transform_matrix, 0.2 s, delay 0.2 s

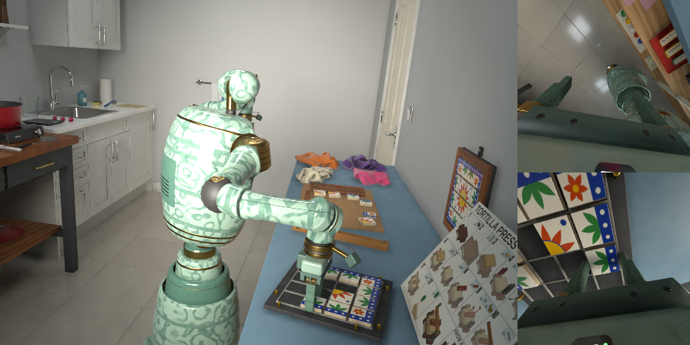R 39 -717 31, 1 0 -100, -75 -66 -1, 54. L 320 339 166, 0 0 -100, 0 -100 0, 110. Base. Camera -489 -1419 569, 44 86 -26, 90 -44 7
right matrix: 0.657 -0.754 0.010 0.039 -0.754 -0.657 0.001 -0.717 0.006 -0.008 -1.000 0.031; gripper: 0.054
left matrix: 1.000 0.001 0.002 0.320 0.001 -1.000 0.001 0.339 0.002 -0.001 -1.000 0.166; gripper: 0.110
base: 0.000 0.000 0.000

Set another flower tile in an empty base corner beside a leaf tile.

right matrix: 0.658 -0.753 0.010 0.040 -0.753 -0.658 0.000 -0.717 0.007 -0.008 -1.000 0.037; gripper: 0.064
left matrix: 1.000 0.001 0.001 0.320 0.001 -1.000 0.001 0.340 0.001 -0.001 -1.000 0.166
